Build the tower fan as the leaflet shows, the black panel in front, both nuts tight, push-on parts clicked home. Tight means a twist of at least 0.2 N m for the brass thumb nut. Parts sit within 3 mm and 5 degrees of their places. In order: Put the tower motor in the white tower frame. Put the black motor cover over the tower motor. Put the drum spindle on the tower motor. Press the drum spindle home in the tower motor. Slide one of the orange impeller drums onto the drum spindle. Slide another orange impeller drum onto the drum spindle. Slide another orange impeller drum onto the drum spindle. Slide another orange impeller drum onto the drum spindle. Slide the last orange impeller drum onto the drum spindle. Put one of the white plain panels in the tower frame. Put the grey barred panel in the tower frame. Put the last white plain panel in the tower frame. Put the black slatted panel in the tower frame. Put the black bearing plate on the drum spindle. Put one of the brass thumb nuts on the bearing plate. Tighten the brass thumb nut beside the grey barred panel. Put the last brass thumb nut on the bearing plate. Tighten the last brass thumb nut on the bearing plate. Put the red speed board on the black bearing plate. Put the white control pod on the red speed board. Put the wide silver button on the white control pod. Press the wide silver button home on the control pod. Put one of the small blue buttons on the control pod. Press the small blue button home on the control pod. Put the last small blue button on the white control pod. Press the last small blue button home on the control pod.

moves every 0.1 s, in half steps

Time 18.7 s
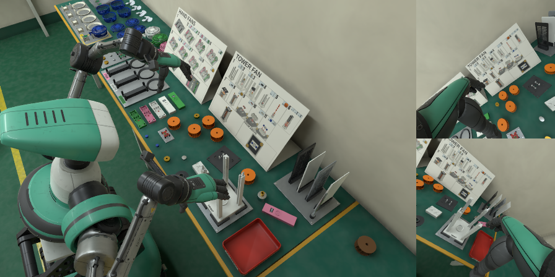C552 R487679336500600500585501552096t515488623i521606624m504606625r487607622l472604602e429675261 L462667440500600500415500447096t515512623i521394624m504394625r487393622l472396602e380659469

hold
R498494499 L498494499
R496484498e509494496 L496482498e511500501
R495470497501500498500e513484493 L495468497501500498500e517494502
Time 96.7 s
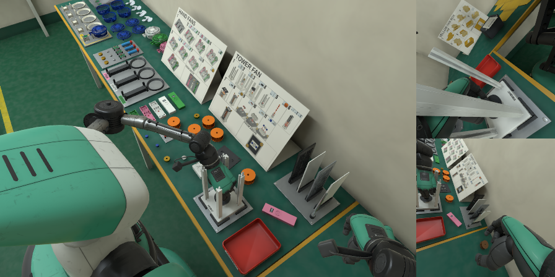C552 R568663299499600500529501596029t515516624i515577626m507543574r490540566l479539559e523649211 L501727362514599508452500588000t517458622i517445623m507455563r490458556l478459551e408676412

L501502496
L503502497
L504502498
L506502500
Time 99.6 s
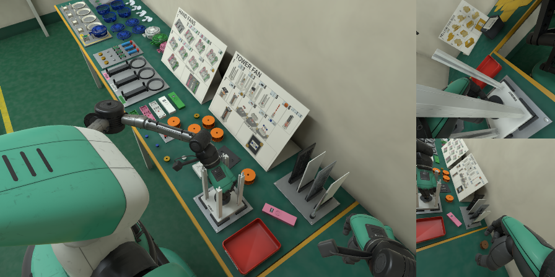C552 R568663299499600500529501596029t515516624i515577626m507543574r490540566l479539559e523649211 L501725362514599508452500588000t517458622i517445623m507455563r490458556l478459551e408676412

L500492500
L500492500
L500492500
L500494500
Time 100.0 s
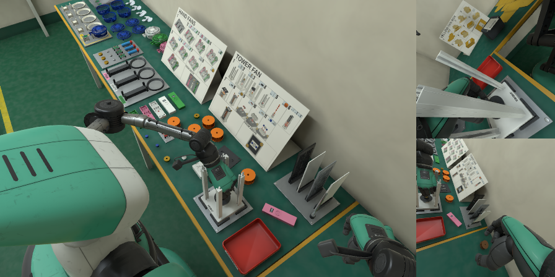C552 R568663299499600500529501596029t515516624i515577626m507543574r490540566l479539559e523649211 L501724362514599508452500588000t517458622i517445623m507455563r490458556l478459551e408676412

L500494500
L500494500
L498492499
L498492499
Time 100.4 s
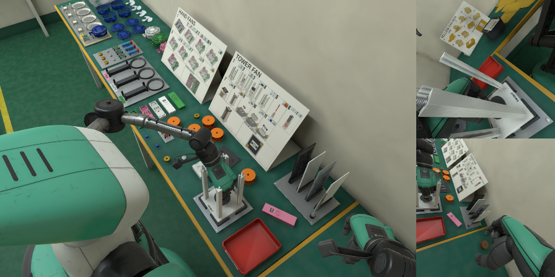C552 R568663299499600500529501596029t515516624i515577626m507543574r490540566l479539559e523649211 L501722362514599508452500588000t517458622i517445623m507455563r490458556l478459551e409675413

L499494502
L500494500
L500494500
L500492500
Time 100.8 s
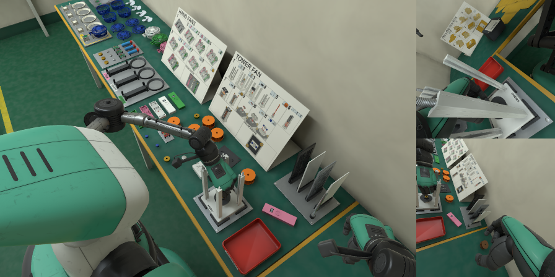C552 R568663299499600500529501596029t515516624i515577626m507543574r490540566l479539559e523649211 L501721362514599508452500588000t517458622i517445623m507455563r490458556l478459551e409675413

L500492500
L500492500
L500492500
L500492500
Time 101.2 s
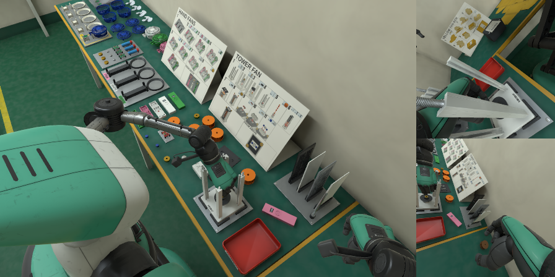C552 R568663299499600500529501596029t515516624i515577626m507543574r490540566l479539559e523649211 L501720362514599508452500588000t517458622i517445623m507455563r490458556l478459551e409674413

L500494500
L500494500
L498492499
L498492499
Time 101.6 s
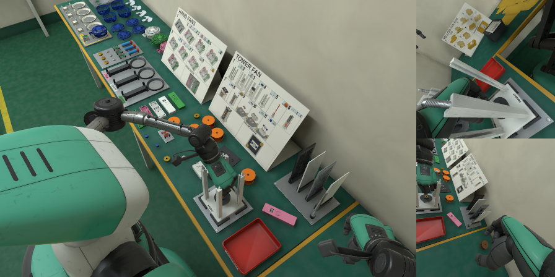C552 R568663299499600500529501596029t515516624i515577626m507543574r490540566l479539559e523649211 L501718362514599508452500588000t517458622i517445623m507455563r490458556l478459551e409674413

L500494500
L500494500
L500492500
L500492500
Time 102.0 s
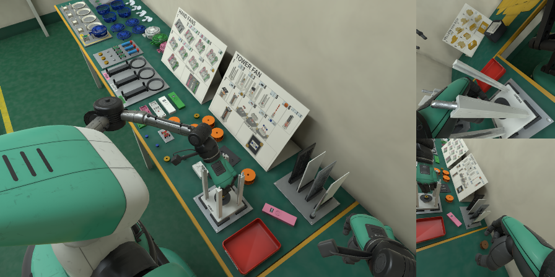C552 R568663299499600500529501596029t515516624i515577626m507543574r490540566l479539559e523649211 L501717362514599508452500588000t517458622i517445623m507455563r490458556l478459551e409673413

L500494500
L498494499
L498494499
L499492502
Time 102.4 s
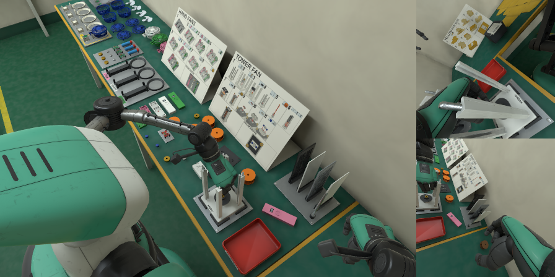C552 R568663299499600500529501596029t515516624i515577626m507543574r490540566l479539559e523649211 L501716362514599508452500588000t517458622i517445623m507455563r490458556l478459551e409673413

L500492500
L500492500
L500494500
L500494500
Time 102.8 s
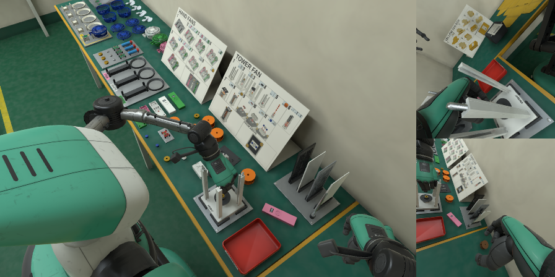C552 R568663299499600500529501596029t515516624i515577626m507543574r490540566l479539559e523649211 L501714362514599508452500588000t517458622i517445623m507455563r490458556l478459551e409672413

L500492500
L500492500
L500492500
L500492500
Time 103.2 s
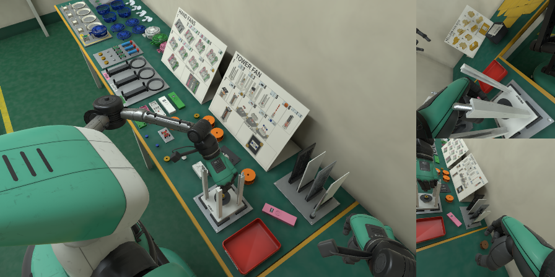C552 R568663299499600500529501596029t515516624i515577626m507543574r490540566l479539559e523649211 L501713362514599508452500588000t517458622i517445623m507455563r490458556l478459551e409672414

L500494500
L500494500
L500492500
L498492499
